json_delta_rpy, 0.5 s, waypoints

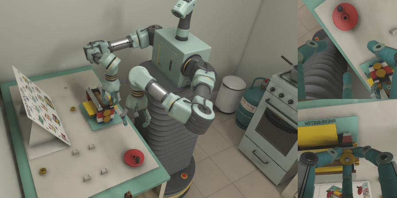R 406 -17 972, 0 0 -100, 58 81 0, 22, tips 0 -18 147, 16 10 146, -18 10 147. L 400 232 1054, 0 0 -100, 100 -1 0, 78, tips 0 47 146, 40 -24 147, -41 -23 147. Base. Camera 828 930 1847, -44 -64 -63, -86 50 9

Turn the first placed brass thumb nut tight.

{"right": {"position": {"x": 0.7, "y": -0.5, "z": 0.2}, "rotation": {"roll": 0.3, "pitch": 0.0, "yaw": 50.3}, "grip": 0.24, "thumb": {"thumb_x": 0.0, "thumb_y": -6.5, "thumb_z": -0.3}, "index": {"index_x": 4.1, "index_y": 2.3, "index_z": 0.0}, "middle": {"middle_x": -4.2, "middle_y": 3.0, "middle_z": 0.1}}, "left": {"position": {"x": 0.0, "y": -0.3, "z": 0.3}, "rotation": {"roll": 0.1, "pitch": 0.0, "yaw": 0.0}, "thumb": {"thumb_x": 0.0, "thumb_y": -0.2, "thumb_z": 0.0}, "index": {"index_x": 0.2, "index_y": -0.2, "index_z": 0.0}, "middle": {"middle_x": -0.6, "middle_y": -0.2, "middle_z": -0.1}}, "base": {"forward": 0.1, "left": 0.0, "turn_left": 0.0}}
